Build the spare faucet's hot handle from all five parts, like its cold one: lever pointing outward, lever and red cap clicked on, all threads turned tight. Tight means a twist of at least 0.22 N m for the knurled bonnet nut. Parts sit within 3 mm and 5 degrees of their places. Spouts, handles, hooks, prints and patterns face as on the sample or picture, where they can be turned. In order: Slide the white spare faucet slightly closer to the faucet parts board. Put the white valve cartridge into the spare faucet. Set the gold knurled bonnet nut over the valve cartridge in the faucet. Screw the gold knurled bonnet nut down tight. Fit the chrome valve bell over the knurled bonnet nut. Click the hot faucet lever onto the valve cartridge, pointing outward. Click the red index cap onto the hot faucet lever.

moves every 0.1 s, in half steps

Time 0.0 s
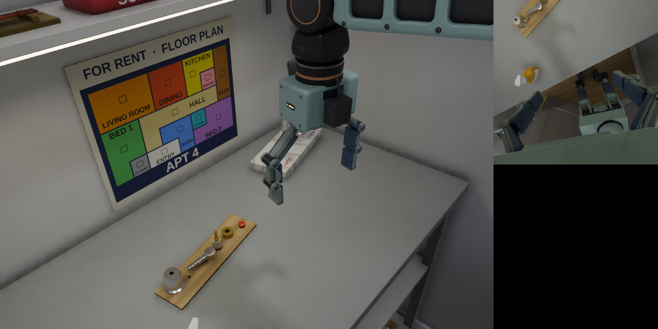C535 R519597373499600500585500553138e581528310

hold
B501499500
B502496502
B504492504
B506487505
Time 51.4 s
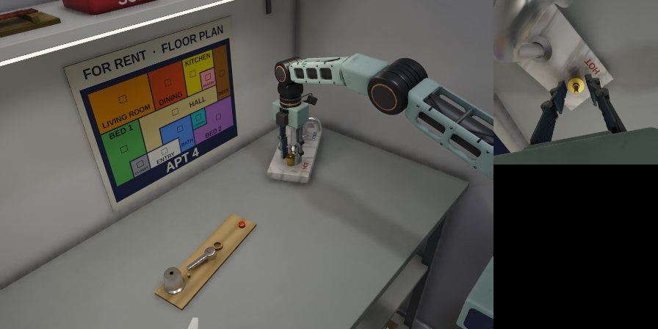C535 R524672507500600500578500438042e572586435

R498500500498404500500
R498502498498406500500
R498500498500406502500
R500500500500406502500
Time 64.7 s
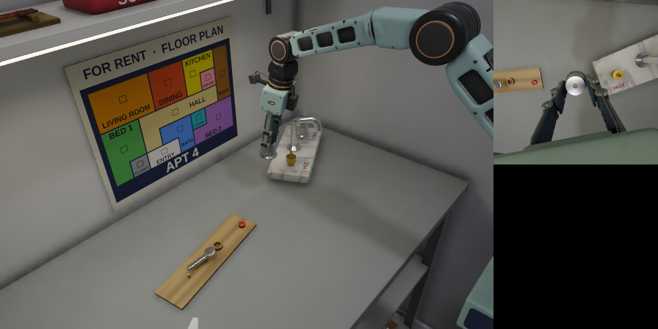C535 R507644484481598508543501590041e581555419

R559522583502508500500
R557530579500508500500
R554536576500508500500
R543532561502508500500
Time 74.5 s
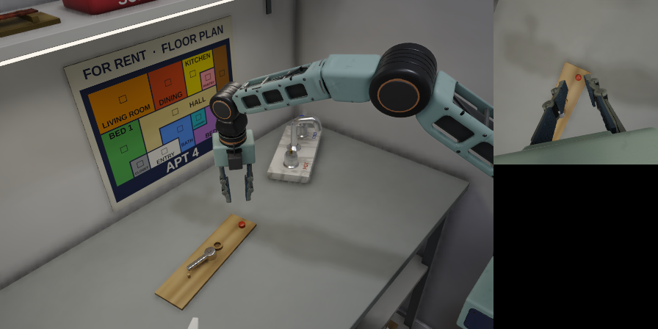C535 R483659446498599512600501508038e556567394

R438536412502540500500
R440536413502540500500
R445536416502540500500
R454532435502532500500
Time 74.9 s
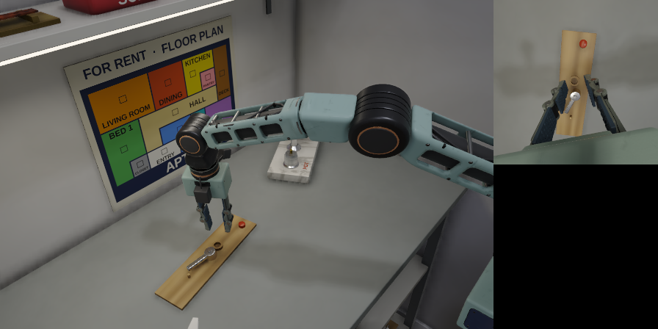C535 R468667425504599513597500474038e546580385

R470522455500522500500
R484510477
R495502493
R500500500500500502500
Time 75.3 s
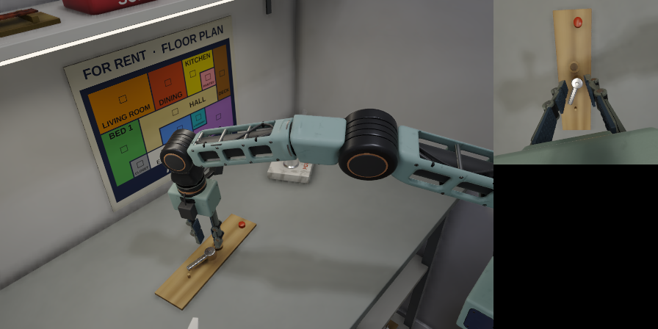C535 R464670418505599513594499465038e543588384

hold
hold
R497500496500514500500
R497502492500526500500
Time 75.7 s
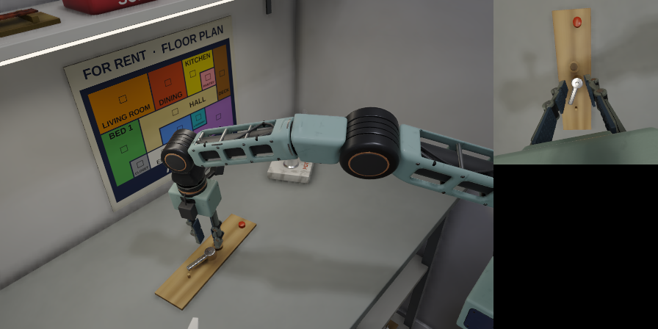C535 R464670418505599513592500461038e543587383

R499522494500524500500
R500540498500516500500
R500542500500508500500
R500532500
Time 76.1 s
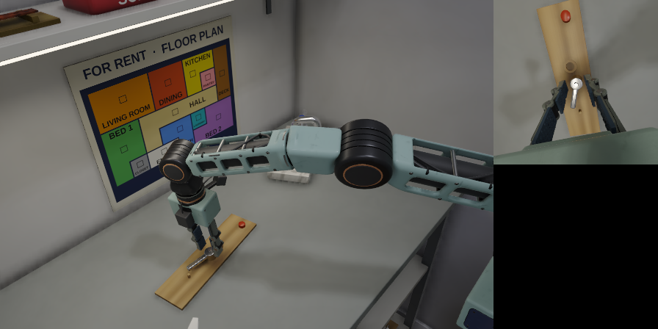C535 R464677417507599512586500449038e542592384

R500518500
R500506500500500500500
hold
R500498500500500500461
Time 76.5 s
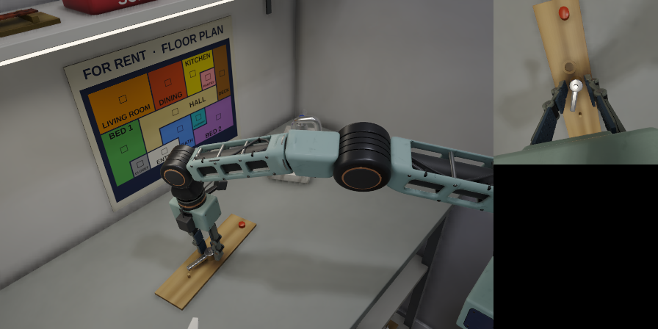C535 R464679417507599512586500449038e541594384

hold
hold
hold
hold
